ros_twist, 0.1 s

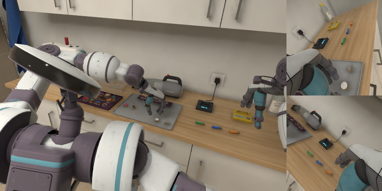R 384 -634 233, 0 0 -100, 100 0 0, 119, tips 21 -14 152, 30 130 154, 6 130 155. L 577 -242 62, 1 1 -100, -49 87 0, 31, tips 21 -32 153, 34 -83 154, 9 -84 154. Base. Camera -274 -297 623, 87 13 -48, 16 -99 3

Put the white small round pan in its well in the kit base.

right_twist: {linear: {x: 0.000, y: 0.000, z: 0.000}, angular: {x: 0.00, y: 0.00, z: 0.00}}
right_gripper: {position: 0.119}
right_thumb: {thumb_x: 0.000, thumb_y: 0.000, thumb_z: 0.000}
right_index: {index_x: 0.000, index_y: 0.000, index_z: 0.000}
right_middle: {middle_x: 0.000, middle_y: 0.000, middle_z: 0.000}
left_twist: {linear: {x: -0.010, y: -0.029, z: -0.017}, angular: {x: 0.02, y: 0.00, z: -0.08}}
left_gripper: {position: 0.030}
left_thumb: {thumb_x: 0.000, thumb_y: 0.000, thumb_z: 0.000}
left_index: {index_x: 0.000, index_y: 0.000, index_z: 0.000}
left_middle: {middle_x: 0.000, middle_y: 0.000, middle_z: 0.000}
cmd_vel: {linear: {x: 0.000, y: 0.000}, angular: {z: 0.00}}
